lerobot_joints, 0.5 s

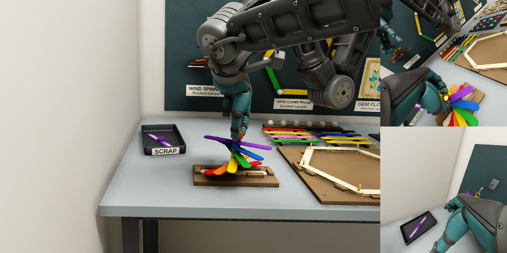R joints 11 -8 -19 136 -31 -110 53, 465 -157 268, 29 26 -92, 67 -74 0, 96, tips 15 -12 123, 21 106 124, 4 106 125, -13 107 122. L joints 73 41 -92 97 109 -58 -65, 453 76 109, 0 0 -100, 33 94 0, 18, tips 15 -31 124, 24 -64 125, 6 -63 125, -10 -44 56. Torso joints 390. Camera 570 639 300, -3 -95 -31, -100 2 3
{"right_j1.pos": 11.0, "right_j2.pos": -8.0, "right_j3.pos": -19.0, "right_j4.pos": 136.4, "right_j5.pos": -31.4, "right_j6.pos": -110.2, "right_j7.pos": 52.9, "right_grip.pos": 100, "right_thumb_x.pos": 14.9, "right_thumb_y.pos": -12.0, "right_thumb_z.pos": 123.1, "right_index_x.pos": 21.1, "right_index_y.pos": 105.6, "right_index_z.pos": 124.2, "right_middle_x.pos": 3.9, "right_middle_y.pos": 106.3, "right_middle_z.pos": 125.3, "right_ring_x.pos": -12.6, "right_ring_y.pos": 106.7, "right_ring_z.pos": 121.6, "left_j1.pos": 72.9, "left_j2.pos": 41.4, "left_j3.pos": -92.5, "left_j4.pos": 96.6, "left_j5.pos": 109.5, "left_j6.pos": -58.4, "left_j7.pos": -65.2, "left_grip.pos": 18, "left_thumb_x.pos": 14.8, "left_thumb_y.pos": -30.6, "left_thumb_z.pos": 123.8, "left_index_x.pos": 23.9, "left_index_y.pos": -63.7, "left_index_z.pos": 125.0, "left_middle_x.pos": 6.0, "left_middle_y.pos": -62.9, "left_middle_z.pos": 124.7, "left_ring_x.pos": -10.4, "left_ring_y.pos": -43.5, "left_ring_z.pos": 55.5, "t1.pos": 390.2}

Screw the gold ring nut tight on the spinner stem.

{"right_j1.pos": 10.6, "right_j2.pos": -7.9, "right_j3.pos": -19.0, "right_j4.pos": 136.4, "right_j5.pos": -31.3, "right_j6.pos": -109.8, "right_j7.pos": 53.1, "right_grip.pos": 100, "right_thumb_x.pos": 14.9, "right_thumb_y.pos": -12.0, "right_thumb_z.pos": 123.1, "right_index_x.pos": 21.1, "right_index_y.pos": 105.6, "right_index_z.pos": 124.2, "right_middle_x.pos": 3.9, "right_middle_y.pos": 106.3, "right_middle_z.pos": 125.3, "right_ring_x.pos": -12.6, "right_ring_y.pos": 106.7, "right_ring_z.pos": 121.6, "left_j1.pos": 74.3, "left_j2.pos": 24.0, "left_j3.pos": -92.6, "left_j4.pos": 77.2, "left_j5.pos": 112.8, "left_j6.pos": -92.0, "left_j7.pos": -112.2, "left_grip.pos": 3, "left_thumb_x.pos": 14.9, "left_thumb_y.pos": -48.8, "left_thumb_z.pos": 117.6, "left_index_x.pos": 22.1, "left_index_y.pos": -54.7, "left_index_z.pos": 121.9, "left_middle_x.pos": 6.0, "left_middle_y.pos": -53.0, "left_middle_z.pos": 120.9, "left_ring_x.pos": -10.4, "left_ring_y.pos": -43.6, "left_ring_z.pos": 55.5, "t1.pos": 392.4}
